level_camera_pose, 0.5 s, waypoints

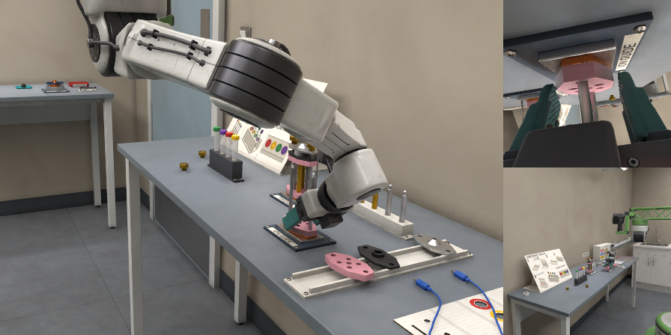R 120 407 1038, -35 64 68, -89 0 -46, 60. Base. Camera 1277, 1 27 96, 100 -3 0
R530602510465564568411500454060 B500500500

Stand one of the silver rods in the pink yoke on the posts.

R530570510465564568411501454060
